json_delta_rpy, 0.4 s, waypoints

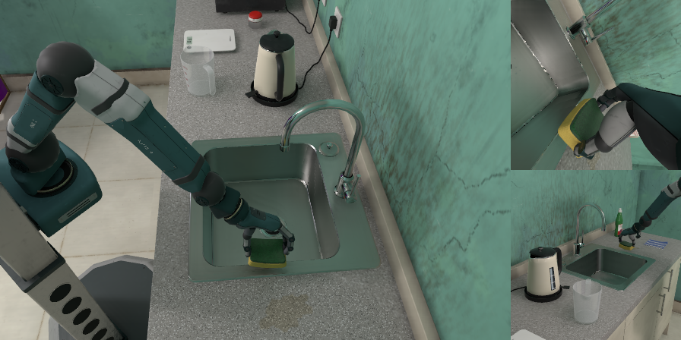R 293 -550 988, -19 -31 -93, 72 -69 8, 78, tips 15 -1 124, 21 91 125, 4 92 125. Camera -100 -832 1861, 50 41 -76, 64 -77 1

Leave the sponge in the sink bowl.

{"arm": {"position": {"x": 95.0, "y": 15.8, "z": -24.1}, "rotation": {"roll": -0.3, "pitch": -0.2, "yaw": 8.3}, "grip": 0.65, "thumb": {"thumb_x": 0.4, "thumb_y": 3.7, "thumb_z": 0.4}, "index": {"index_x": -0.1, "index_y": -2.8, "index_z": 0.2}, "middle": {"middle_x": 0.0, "middle_y": -0.1, "middle_z": 0.0}}}
